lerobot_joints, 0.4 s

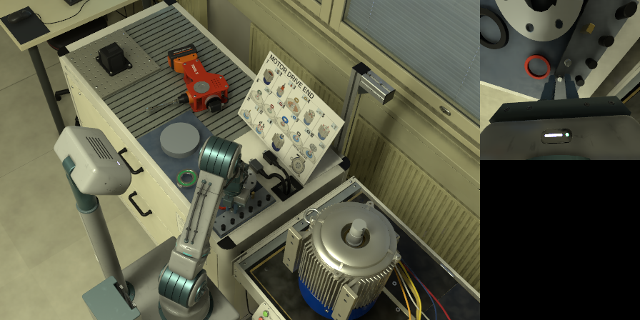R joints -24 32 9 125 -11 24 13, 406 210 38, -1 0 -100, 47 -88 0, 19. Torso joints 597. Base. Camera -273 -620 1798, 38 45 -81, 78 -63 2
{"j1.pos": -23.8, "j2.pos": 32.4, "j3.pos": 8.7, "j4.pos": 124.7, "j5.pos": -11.5, "j6.pos": 23.9, "j7.pos": 13.4, "grip.pos": 17, "t1.pos": 596.7, "forward.pos": 0.0, "left.pos": 0.0, "turn_left.pos": 0.0}

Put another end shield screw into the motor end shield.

{"j1.pos": -24.0, "j2.pos": 32.5, "j3.pos": 8.5, "j4.pos": 124.8, "j5.pos": -11.4, "j6.pos": 23.8, "j7.pos": 13.8, "grip.pos": 0, "t1.pos": 596.7, "forward.pos": -0.1, "left.pos": 0.0, "turn_left.pos": 0.0}
